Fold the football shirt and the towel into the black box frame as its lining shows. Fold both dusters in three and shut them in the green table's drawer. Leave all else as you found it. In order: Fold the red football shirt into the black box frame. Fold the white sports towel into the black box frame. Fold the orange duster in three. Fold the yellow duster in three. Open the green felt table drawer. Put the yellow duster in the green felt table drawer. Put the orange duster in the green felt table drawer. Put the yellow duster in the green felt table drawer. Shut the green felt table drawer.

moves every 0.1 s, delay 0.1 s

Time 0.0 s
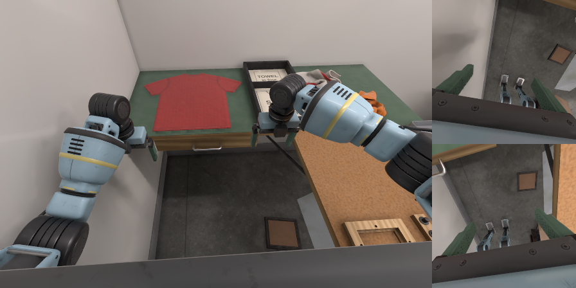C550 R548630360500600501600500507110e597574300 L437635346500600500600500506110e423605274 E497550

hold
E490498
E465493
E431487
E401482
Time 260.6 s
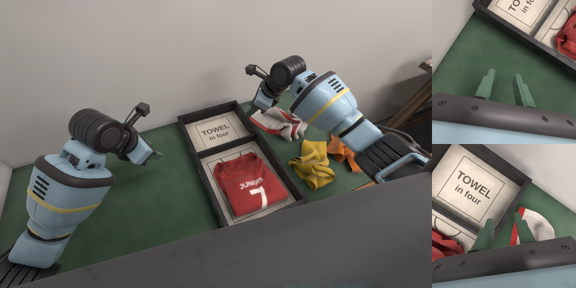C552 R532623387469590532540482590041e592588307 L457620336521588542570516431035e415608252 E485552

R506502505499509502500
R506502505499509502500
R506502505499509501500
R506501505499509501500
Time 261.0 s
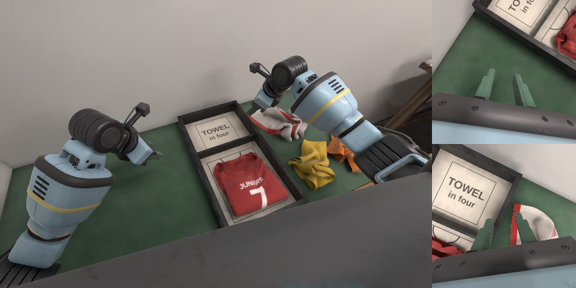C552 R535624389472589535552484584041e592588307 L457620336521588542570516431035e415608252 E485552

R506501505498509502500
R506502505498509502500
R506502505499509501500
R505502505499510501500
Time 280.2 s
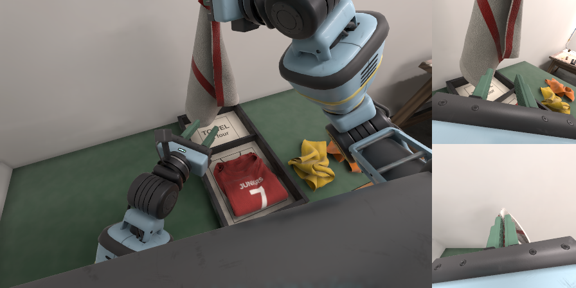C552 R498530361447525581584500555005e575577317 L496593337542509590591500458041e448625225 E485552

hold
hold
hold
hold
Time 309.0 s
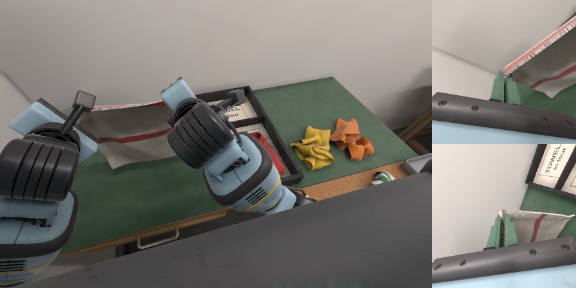C552 R483574344475538589554582481005e546612286 L425573328460534585551586489003e408610244 E485552

hold
hold
hold
hold
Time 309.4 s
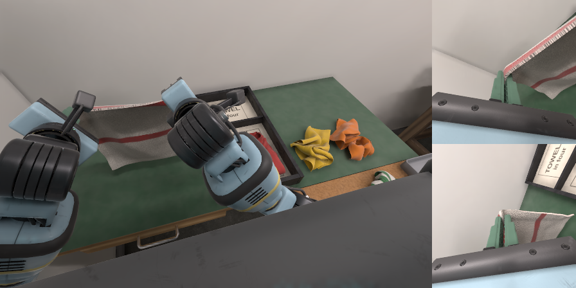C552 R483574344475538589554582481005e546612286 L425573328460534585551586489003e408610244 E485552

hold
hold
R501507498499500500500 L501507498499500500500
R501514495498500500500 L502514496
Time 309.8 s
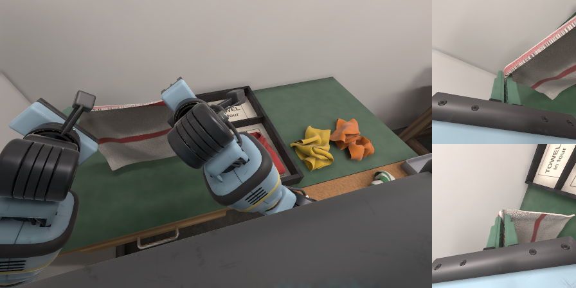C552 R483575343475538589554582480005e546612285 L425575327460535585551585489003e408610243 E485552

R501517494 L502517495499500500500
R501517494499500499500 L501517495499500499500
R501517495498500499500 L501517495499499499500
R501517497 L500517497498499500500
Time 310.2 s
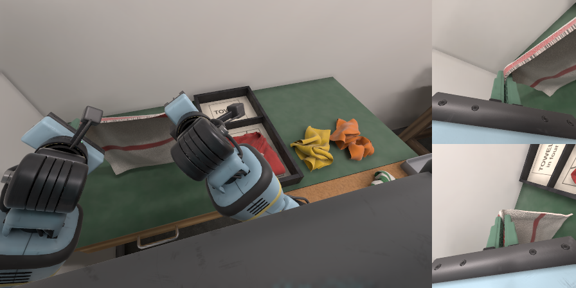C552 R483582341475541588555581478005e549616281 L426582325460537584552585487003e408613237 E485552

R499517506498500500500e508503498 L498518506497501500500
R496518517498500499500e505499504 L495518516497502499500
R495518522497500499500e502498505 L494518522497502499500
R494519522497500500500e501498504 L494518523496502500500
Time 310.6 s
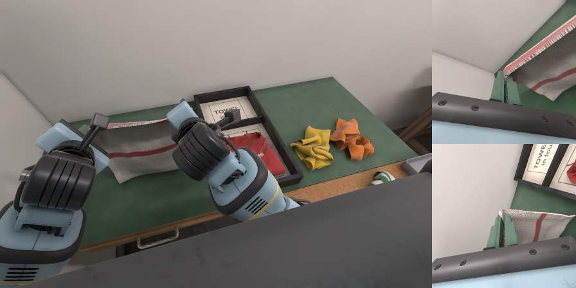C552 R482590347476544587556579476005e552616281 L424590331462541583552584482003e408613236 E485552

R494518521497500500500 L494518521496502500500
R494518521497500499500 L494518521497502499500
R494518521497500499500 L494518522497503499500
R494518522 L494518522496503499500
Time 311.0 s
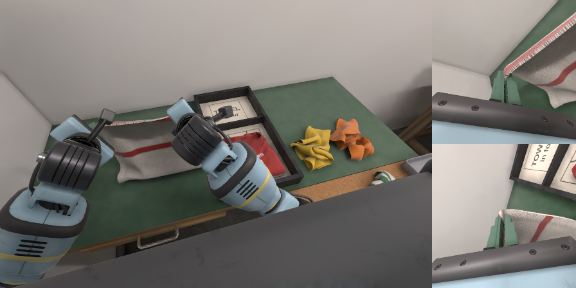C552 R479598356476548585557578472005e551615283 L422598340465546582552582476003e407612238 E485552

R494518522498500500500 L494518521496502499500
R494518521497500499500e498494509 L494517521496502500500
R495519521497500500500 L494518521496503500500
R495519521497499500500 L494519521496504500500
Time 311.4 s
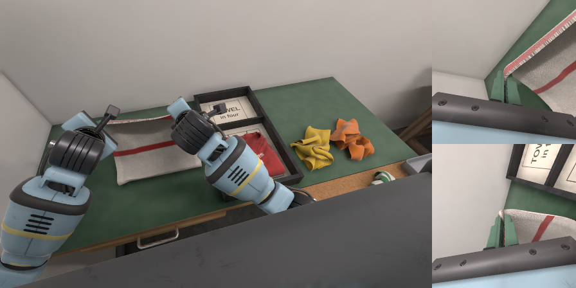C552 R476606366477551583557576469005e550613286 L419606350469551580552580469003e407610242 E485552

R494520520496499500500 L494520520496503501500
R495519520497499500500 L494519520496503501500
R495520520497499501500 L494519520496503501500
R495520521497500501500 L494519520496504501500
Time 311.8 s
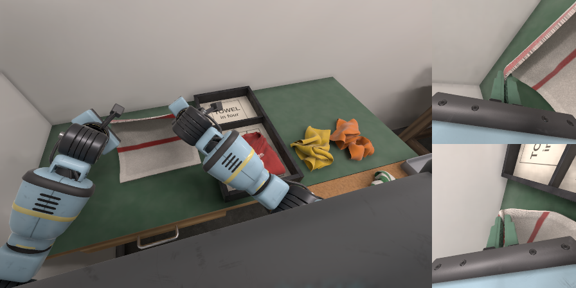C552 R474615375475555580557575467005e547610288 L416615359472555578549579462003e407608246 E485552

R494519521497500500500 L494519521495504501500
R494519520497499500500 L494519521495503501500
R494519520497499500500e494489512 L494519520496503501500
R495519520497499501500 L494519520496504501500
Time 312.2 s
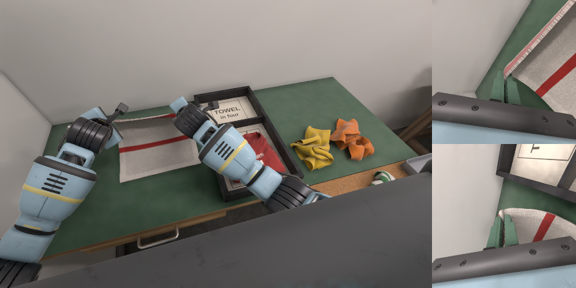C552 R472622383475558578557574464005e544607291 L414622367475560576546577455003e408605251 E485552

R495518519497499501500 L495518519496503501500
R495516517 L495516517497503501500
R495516516498499501500 L495516516497503501500
R495516516 L495515516497503501500
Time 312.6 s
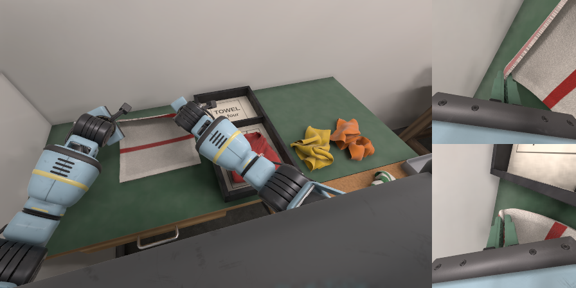C552 R469631392473560575557573462005e540601297 L412631376478564574542575448003e411600259 E485552

R495516517499499501500 L495516516498502501500
R495517517498499501500 L496517517498502501500
R495516517 L496516517497503501500
R496514515499500501500 L496514515497503501500
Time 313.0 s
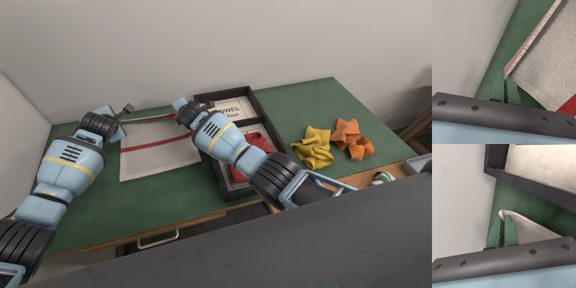C552 R467638399471561573556573461005e532592301 L410638383480566572539573444003e415595267 E485552

R497509509499500500500 L497509509
L499503503
hold
hold
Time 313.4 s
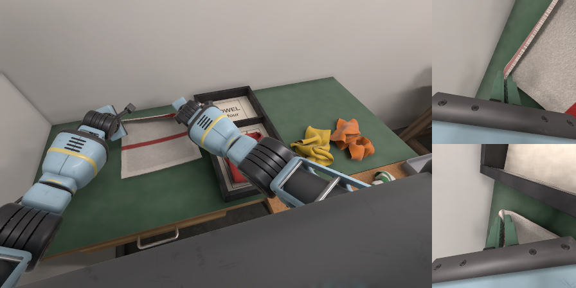C552 R466640402471562573556573461005e528587303 L409640386480567572538573443003e417593270 E485552

hold
hold
hold
Le507503500
Le511505500
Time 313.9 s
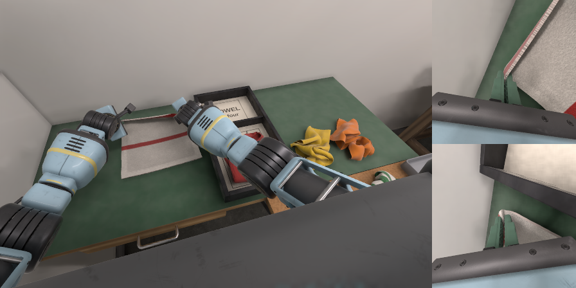C552 R466640402471562573556573461005e528587303 L409640386480567572538573443003e418593270 E485552

hold
hold
hold
R500500500
R501499499 L500498499
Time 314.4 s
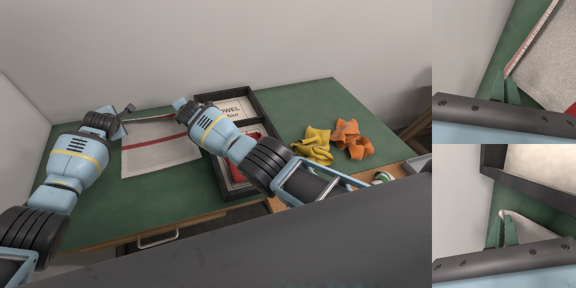C552 R466640402471562573556573461005e528587303 L409640386480567572538573443003e420594270 E485552

R501492496498501500500 L501491495499500500500
R502485492497502501500 L502484490497501500500
R503482489496503501500 L503480487497501500500
R504484486496503500500 L504481485497501501500
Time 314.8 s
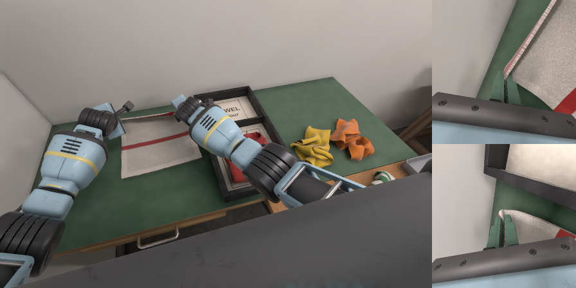C552 R467635399472564571554572456005e532592301 L410634382481569570537571441003e417596267 E485552

R504485485497503500500 L505484483497501501500
R505487483497503500500e511513495 L505486481498501500500
R505488481496502500500 L505487479498501500500
R505490480496502500500 L506489478497501500500
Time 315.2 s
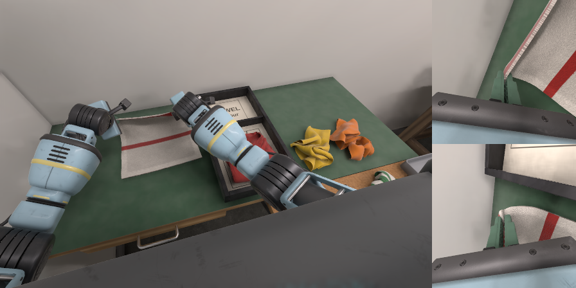C552 R469629391475568569553569451005e537598298 L412628374481571568536569438003e412600261 E485552

R506493479496503500500 L506492476497501500500
R507496478496503500500 L507494475497501500500
R506498477497503500500 L506497474497501500500
R506499477497503500500 L507499474497501500500
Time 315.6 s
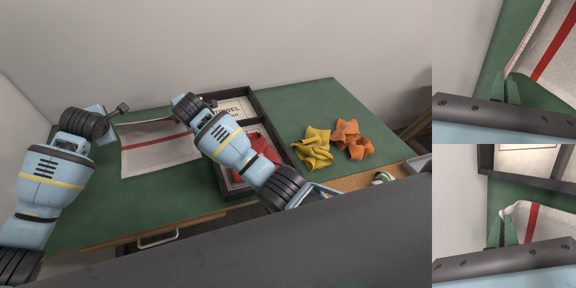C552 R472627381477571566550567445005e540604294 L415625363482574565535567434003e409604254 E485552

R506502476496503500500 L507503474
R506504477496502500500 L507505474498501500500
R506508477496502500500e508511488 L506508474497501500500e498511482
R506509477497503500500e508511488 L506510475497501500500
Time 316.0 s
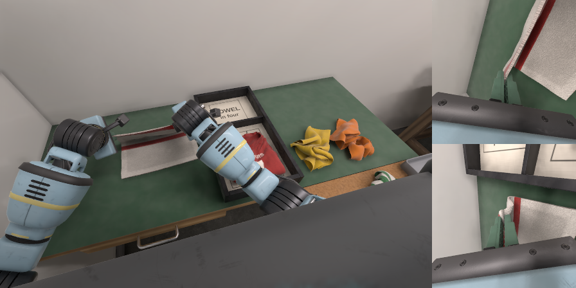C552 R474628371480575563548564440005e543609288 L418627351483576563534565432003e407608246 E485552

R506511478497503500500 L507513476497501501500
R506513480496503501500 L506515477497501501500
R505516481496503500500 L505517479497501500500
R504517483496503500500 L505518480497501500500
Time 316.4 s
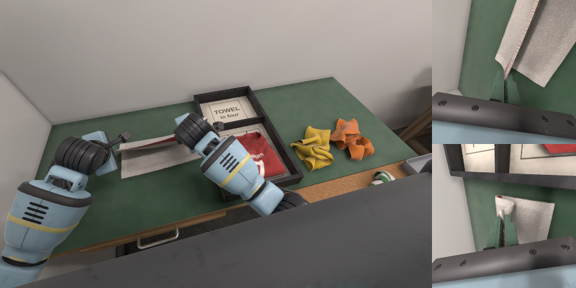C552 R477634362482578560545561435005e545614282 L421633341483578560533562429003e406612238 E485552

R504518484496502500500 L504520482497501500500
R504519486496502500500 L504521485497501500500
R503520488497503500500 L504522487498501500500
R502517491497503500500 L503519490498501500500
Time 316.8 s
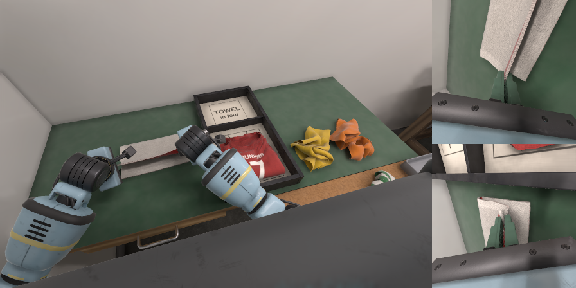C552 R478641356484581557543558430005e546616278 L422641335484580558532560426003e406614233 E485552

R501511495 L501512494
R501503499
hold
hold
hold
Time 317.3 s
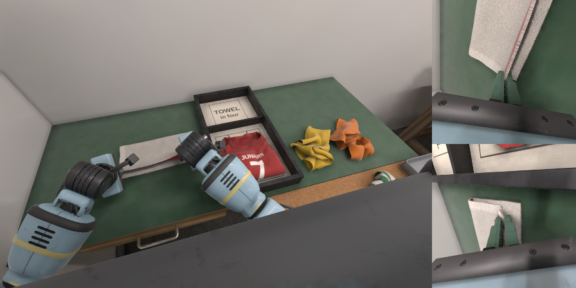C552 R479645354484582555542556429005e546617276 L423645333484581557532558425003e406615230 E485552

hold
R502500500 L502500500
R504499500 L504499500
R505499500 L505499500
R505500500500500501510 L504499500500500500510
R503499499500500501504e506501501 L503499500500500500507
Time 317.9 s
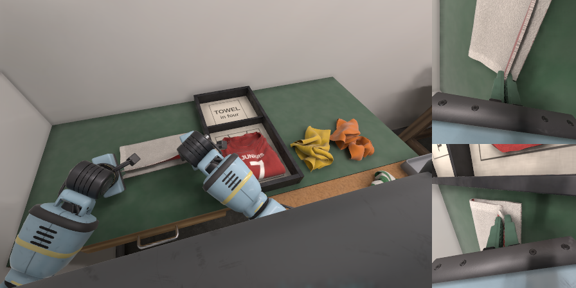C552 R480644354484582555542556429005e547618275 L424645333484581557532558425003e407615230 E485552

R502498499500500500507 L502498499500500500509
R500497499 L501497498
R500498498500500500509 L500498497500500500516
R500498497 L500498497
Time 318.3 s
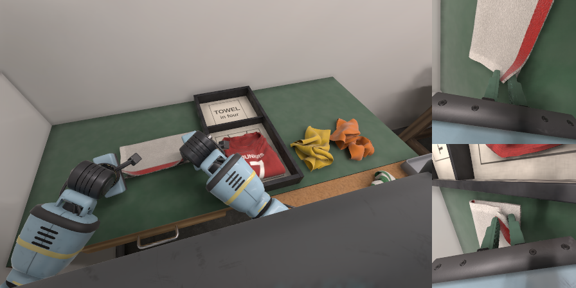C552 R481644354484582555541557429024e548618275 L425644332484581557532559425024e407615230 E485552

R501498497 L500498497
R501497495 L501498496
R502497493500500500505 L502497493500500500505
R502497492 L503497492
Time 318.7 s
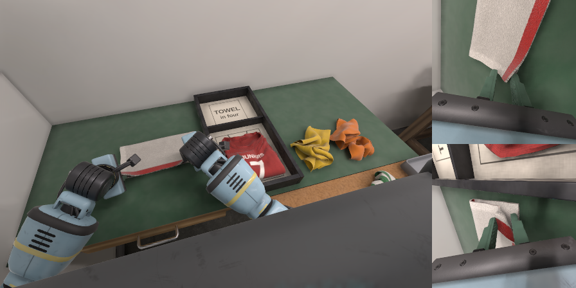C552 R482643352484582555541557429031e549619274 L425643330484581557532558425031e407615228 E485552

R502497492 L502497492500500500503
R502498492 L502498492
R502497493 L502497492
R502491494 L502491494
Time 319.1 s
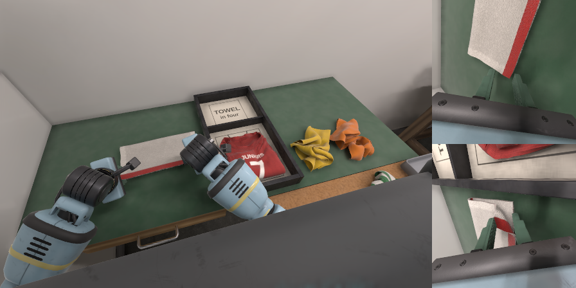C552 R483641348484582555541557429031e550620272 L426642327484581557532558425034e406616226 E485552

R501485495500500500503 L501485495
R501483496 L501483496
R501483496 L501483496
R501483496e499498505 L502483496
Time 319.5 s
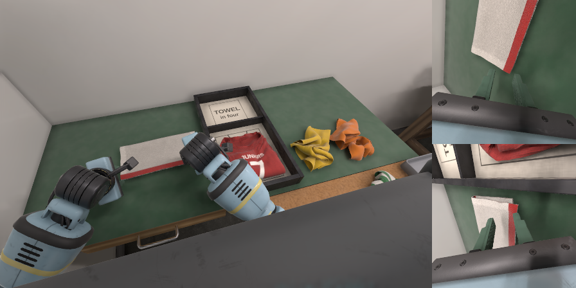C552 R483635346484582555541557429034e549620272 L427635324484581557532559425034e405615227 E485552

R501483496 L502484496
R501490498 L501490498
R500497499
L500500500
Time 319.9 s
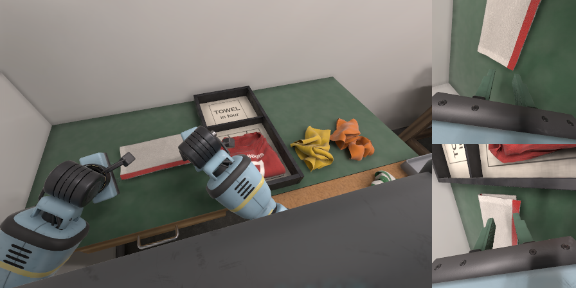C552 R484630345484582555541557429034e549619273 L427630323484581557532558425034e404614228 E485552

hold
R502499500500499499500 L501500501
R513495503501496496500 L508499506500495497500
R524491506503492493500 L515499512500489494503
R531490508504490491500 L519499516500487494500
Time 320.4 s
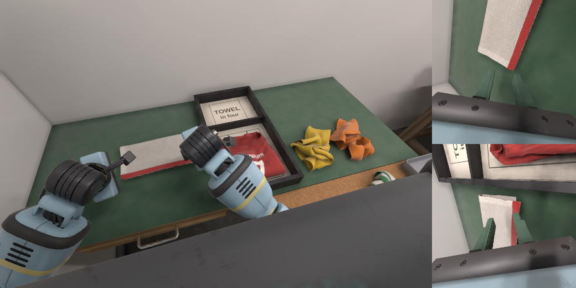C552 R488628346485582556547556431034e554619275 L430629325484581556537557427034e409616232 E485552

R531489508504489490503 L520499516501487494503
R530489508503490490500e528495514 L519498515501487493500
R530488508503490490500 L518498515500487493500
R530488508504490490500 L518498515500487493500
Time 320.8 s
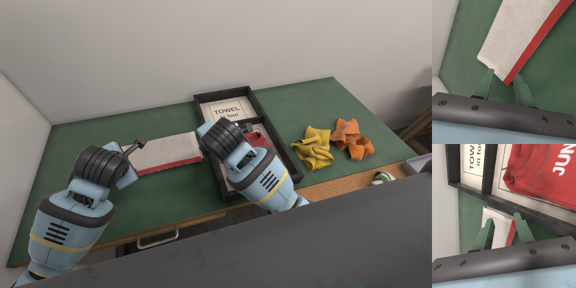C552 R501623349488580558564551443037e565617280 L438629332482583553557553437038e421617241 E485552

R530489507504490490500 L520499515501487493503
R530489507503490490500 L519498515501487493500
R530489507503490490500 L519498515501487494500
R530489507503490490500e532489508 L519499515501487494500
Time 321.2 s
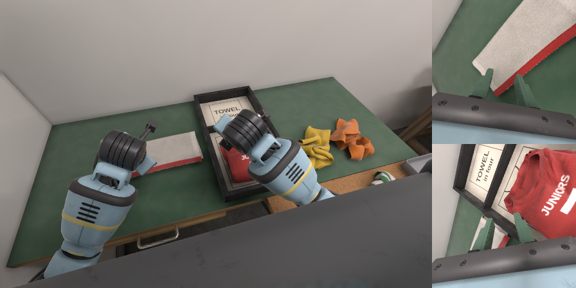C552 R512619352490579561578544455037e574615283 L445628338480584550571547448041e429616246 E485552

R530489508504490490503 L520499515501487493500
R530488508504490491500 L519498515501487493500
R529489507503490491500 L519498515500487493504
R529489507503490490500 L519498515500487493500
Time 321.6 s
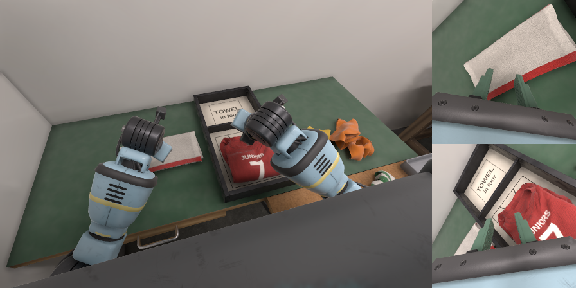C552 R527613356492576564590532472040e591609286 L455628345479586546586539467041e443612255 E485552

R527489507503490491500 L518498514501488494500
R517493504502494494500 L511499508501493496500e501492510
L503499503e479493510
R499500500 Le469492510
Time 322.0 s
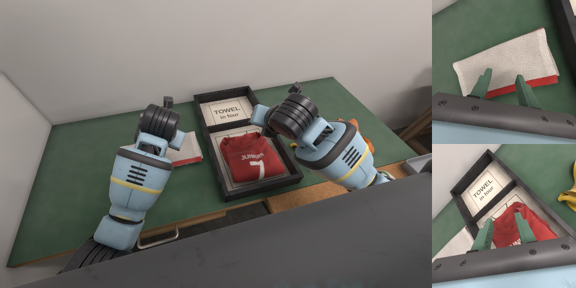C552 R536610358493575566596523484040e598605286 L461627350479587544592532479045e447609259 E485552

Le468490511
Le470487511
L500500500500500500500e472485511
Le474483511
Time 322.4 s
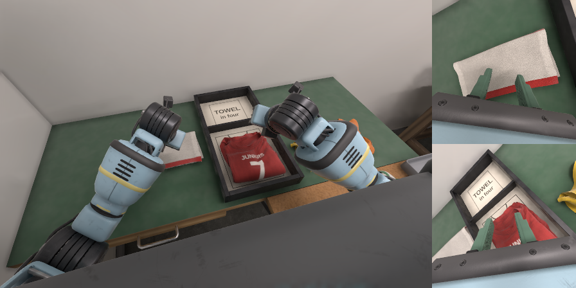C552 R536610358493574566596523484040e599605287 L461627350479587544592533479045e431603265 E485552

Le475482512
Le477480512
R502500500500499500500 L501500501500499499500e481479512
R509498501500496497500 L508499506500495497500e496481514
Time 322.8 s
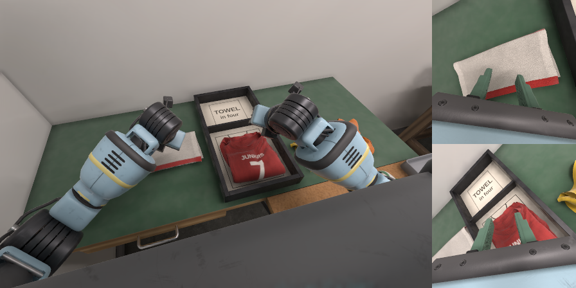C552 R536610358493575566596523484040e599605286 L461627350479587544592533480045e421594270 E485552

R517497502501493494500 L516500512500490494500e515489514
R520495503501492493500 L522506515500487493500e527496511
R520496503501492492500 L523514516501487493500
R520496503501491492500 L523517516501487493500
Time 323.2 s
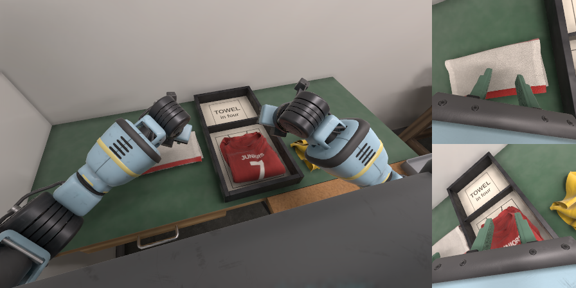C552 R543608359493574567599514494040e608600286 L468629355480589541597525495045e430591275 E485552

R520496502500491493500e524482497 L522517515501487493500
R520495502500492493500e523481497 L522517516501488493500
R518495502501492493500 L521517515501488494500
R511498501500495495500 L514510509501492496500
